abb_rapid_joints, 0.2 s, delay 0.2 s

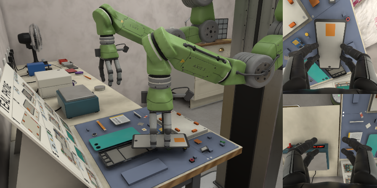R joints 8 -15 83 48 111 158 13, 495 -257 136, 0 0 -100, 0 100 0, 65, tips 18 -40 147, 18 40 147, -18 40 147, -18 -40 147. L joints -11 -7 52 68 120 147 11, 498 118 51, 2 0 -100, 51 86 1, 56, tips 18 35 147, 18 -37 147, -18 -37 147, -18 38 147. Torso joints 711. Base. Camera 788 562 359, -45 -84 -32, -88 48 -4
T_ROB_R: MoveAbsJ [8.1,-14.6,83.3,47.9,110.9,158.5,12.8], vmax, fine, tool0;
T_ROB_R: g_MoveTo 64.7;
T_ROB_R: Set_thumb [18.4,-40.4,146.8];
T_ROB_R: Set_index [18.4,40.3,147.0];
T_ROB_R: Set_middle [-18.4,40.3,147.0];
T_ROB_R: Set_ring [-18.4,-40.3,147.0];
T_ROB_L: MoveAbsJ [-10.7,-7.0,52.3,68.2,120.3,147.2,10.6], vmax, fine, tool0;
T_ROB_L: g_MoveTo 56.0;
T_ROB_L: Set_thumb [18.4,34.6,146.8];
T_ROB_L: Set_index [18.4,-37.4,146.7];
T_ROB_L: Set_middle [-18.4,-37.1,146.9];
T_ROB_L: Set_ring [-18.4,37.6,146.8];
Set_torso [711.1];
Set_base [0.0,0.0,0.0];

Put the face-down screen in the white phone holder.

T_ROB_R: MoveAbsJ [8.0,-14.5,83.1,48.0,111.0,158.4,12.9], vmax, fine, tool0;
T_ROB_R: g_MoveTo 64.5;
T_ROB_R: Set_thumb [18.4,-40.2,147.1];
T_ROB_R: Set_index [18.4,40.4,147.1];
T_ROB_R: Set_middle [-18.4,40.4,147.1];
T_ROB_R: Set_ring [-18.4,-40.4,147.1];
T_ROB_L: MoveAbsJ [-23.2,-25.6,64.0,75.2,119.3,148.8,-12.8], vmax, fine, tool0;
T_ROB_L: g_MoveTo 41.3;
T_ROB_L: Set_thumb [18.4,18.7,143.0];
T_ROB_L: Set_index [18.4,-14.5,141.7];
T_ROB_L: Set_middle [-18.4,-14.3,141.9];
T_ROB_L: Set_ring [-18.4,14.7,141.8];
